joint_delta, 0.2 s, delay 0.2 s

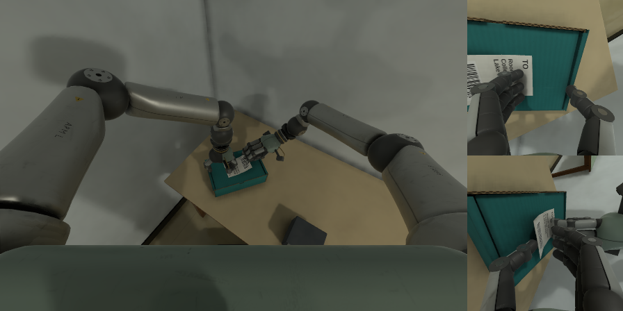R joints 61 30 -79 59 -67 35 6, 533 -69 124, -26 77 -59, -18 56 81, 23, tips 0 -21 145, 23 20 146, 0 20 147, -23 20 147. L joints 87 10 -117 86 -67 -3 95, 500 58 101, 0 8 -100, -31 95 8, 70, tips 0 45 145, 23 -43 146, 0 -43 146, -23 -43 146. Torso joints 822. Base. Head 0 57. Camera 124 -1 776, 54 0 -84, 0 -100 0

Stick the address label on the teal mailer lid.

R505500495491496508493501t500500500i500500500m500499500r500500500 L494488494483494505498503t500501500i500497501m500496500r500497501 B500500500
